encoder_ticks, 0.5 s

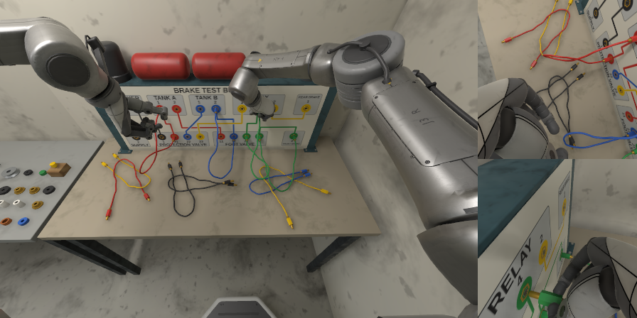R joints 98 25 -104 53 -102 76 -24, 812 -93 251, 51 17 -84, -1 -98 -20, 3, tips 17 37 122, 19 63 124, 7 49 67, -11 47 60. L joints 100 84 -91 118 -82 61 -18, 555 203 401, 43 -71 -56, 0 -62 78, 10, tips 17 -32 122, 18 -70 124, 7 -47 80, -11 -43 71. Torso joints 825. Base. Head -1 47. Camera 136 1 703, 68 -1 -73, -1 -100 0
3160,2330,860,2652,888,2910,1779,3,17,37,122,19,63,124,7,49,67,-11,47,60,3183,3007,1013,3392,1112,2737,1848,10,17,-32,122,18,-70,124,7,-47,80,-11,-43,71,825,0,0,2048,2041,2583

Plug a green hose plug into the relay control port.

3151,2312,865,2601,895,2910,1746,0,20,47,119,21,53,119,7,49,67,-11,47,60,3183,3007,1013,3392,1112,2737,1848,10,17,-33,122,18,-70,124,6,-47,80,-11,-43,71,825,0,0,2048,2041,2583
